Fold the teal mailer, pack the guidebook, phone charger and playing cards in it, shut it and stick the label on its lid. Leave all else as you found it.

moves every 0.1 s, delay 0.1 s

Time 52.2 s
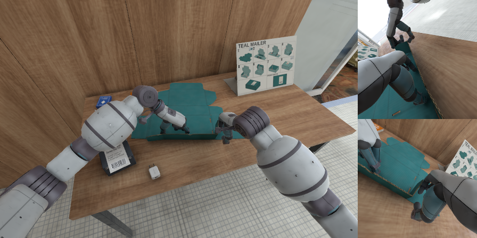C549 R553654361501600501496499600018t524531633i525585635m508554593e618635246 L495660364500600500400500502060t521496654i521386655m508445593e396624288 E502548

R516481528501480501500 L503484527t501501500
R515482527502480501500 L503488540t499502500i499502500
R513487526502480501500 L504498547500499500500t499502499i499503500
R510493526502479502500 L504505550
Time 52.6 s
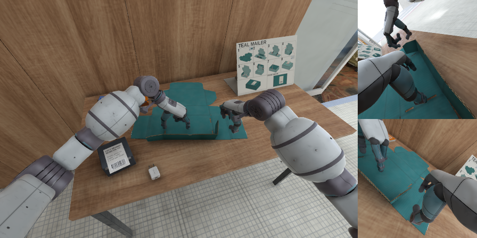C549 R559647372500600503469498595029t524524634i524592635m508554593e626625253 L496655376500600500400500502061t522497654i522385655m508445593e400621295 E502548

R508496525501479502500 L503505547
R506500524501480502500 L502507534500499501500
R503502522501480502500 L501508521
R501505521501480502500 L500512509
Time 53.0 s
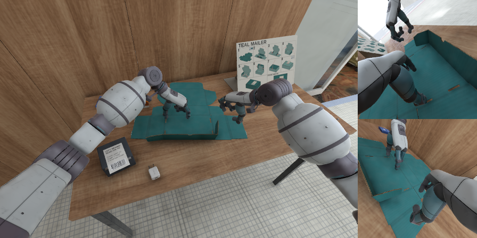C549 R562645382497600504444496582029t524524634i524592635m508554593e628618260 L497657392500600499400500501061t521497653i521386655m508445593e411615304 E502548

R500505521501480501500 L500513503
R500506521501480501500 L500515500
R499507521501480501500 L501515500
R500508522501480501500 L503518499
